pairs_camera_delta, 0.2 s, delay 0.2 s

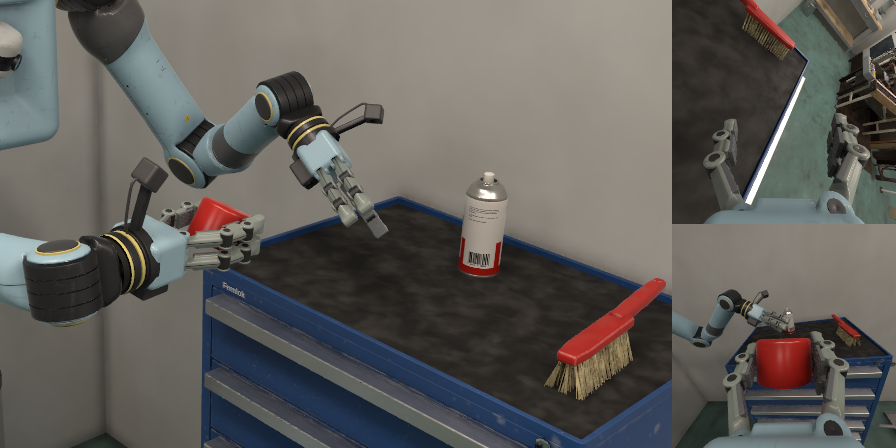R -118 -3 1199, 62 -26 74, 77 38 -51, 63. L 49 4 1458, 53 79 -31, -27 -19 -94, 104. Camera 677, 6 -93 -37

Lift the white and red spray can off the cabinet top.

R: position x=-16 y=-32 z=-9 rotation rx=+8.8 ry=+7.1 rz=-12.5 grip=-10 | L: position x=+41 y=-8 z=+79 rotation rx=+6.7 ry=-1.9 rz=-15.7
